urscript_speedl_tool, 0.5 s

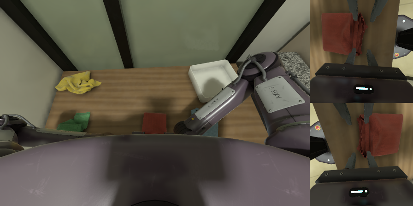R 47 680 100, -21 93 29, 5 -29 96, 34. L -54 680 104, 24 93 27, -5 29 -95, 34. Base. Head 0 64. Camera 724, 0 90 44, 100 0 0

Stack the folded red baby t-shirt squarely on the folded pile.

speedl(in_tool([0.008, 0.034, -0.030, 0.37, 0.00, 0.08]), a=5) # right
rq_move(177) # right
speedl(in_tool([0.004, -0.032, -0.030, -0.36, 0.00, -0.08]), a=5) # left
rq_move(177) # left
set_base([0.000, 0.000, 0.000])
set_head([0.00, 0.00])
